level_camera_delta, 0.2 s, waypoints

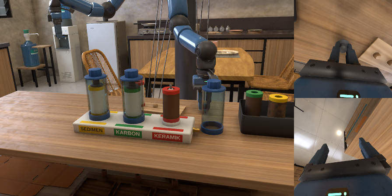R -502 115 1491, 0 100 0, 39 0 -92, 94. L 221 376 994, -1 100 0, -100 -1 7, 23. Base. Camera 409, -1 32 95, 100 4 0

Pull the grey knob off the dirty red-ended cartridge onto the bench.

R500500499 L500512500500500499477 B500500500
